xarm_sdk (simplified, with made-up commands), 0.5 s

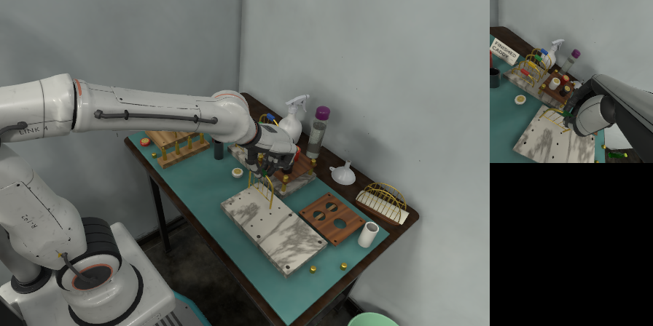R 528 -40 180, 4 1 -100, 100 -4 4, 7, tips 21 52 176, 33 80 178, 8 80 178, -14 61 79, -31 59 72. Base. Camera 44 -465 808, 51 52 -69, 75 -66 5
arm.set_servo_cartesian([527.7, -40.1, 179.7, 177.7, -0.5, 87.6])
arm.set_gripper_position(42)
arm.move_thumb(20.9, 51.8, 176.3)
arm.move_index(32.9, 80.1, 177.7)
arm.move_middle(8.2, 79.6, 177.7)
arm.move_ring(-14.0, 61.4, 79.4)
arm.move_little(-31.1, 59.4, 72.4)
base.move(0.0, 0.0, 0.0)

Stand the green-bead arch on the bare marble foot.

arm.set_servo_cartesian([527.6, -42.9, 166.7, 177.5, 0.0, 87.4])
arm.set_gripper_position(0)
arm.move_thumb(21.3, 68.0, 171.3)
arm.move_index(31.6, 72.7, 175.0)
arm.move_middle(7.7, 69.9, 173.0)
arm.move_ring(-14.2, 61.8, 79.0)
arm.move_little(-30.4, 58.9, 72.2)
